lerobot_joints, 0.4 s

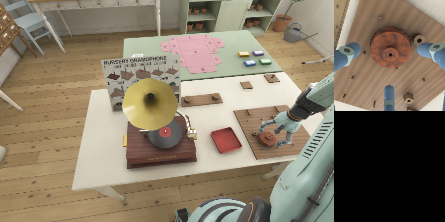R joints 47 39 105 7 32 -51, 321 -363 84, -1 0 -100, 100 -3 -1, 88, tips 0 -52 147, 44 26 147, -45 26 147. Torso joints 304. Base. Head -8 54. Camera 42 200 759, 58 -8 -81, -14 -99 0
{"j1.pos": 46.9, "j2.pos": 39.3, "j3.pos": 105.5, "j4.pos": 7.3, "j5.pos": 31.9, "j6.pos": -51.1, "grip.pos": 62, "thumb_x.pos": 0.0, "thumb_y.pos": -52.2, "thumb_z.pos": 146.5, "index_x.pos": 44.5, "index_y.pos": 26.0, "index_z.pos": 146.6, "middle_x.pos": -45.0, "middle_y.pos": 25.8, "middle_z.pos": 146.8, "t1.pos": 304.0, "forward.pos": 0.0, "left.pos": 0.0, "turn_left.pos": 0.0, "pan.pos": -8.1, "tilt.pos": 54.0}

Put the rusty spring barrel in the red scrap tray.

{"j1.pos": 46.6, "j2.pos": 41.3, "j3.pos": 105.0, "j4.pos": 7.5, "j5.pos": 30.2, "j6.pos": -51.1, "grip.pos": 62, "thumb_x.pos": 0.0, "thumb_y.pos": -51.9, "thumb_z.pos": 147.0, "index_x.pos": 44.7, "index_y.pos": 26.4, "index_z.pos": 146.6, "middle_x.pos": -45.1, "middle_y.pos": 25.8, "middle_z.pos": 146.8, "t1.pos": 303.9, "forward.pos": 0.0, "left.pos": 0.0, "turn_left.pos": 0.0, "pan.pos": -8.3, "tilt.pos": 54.0}
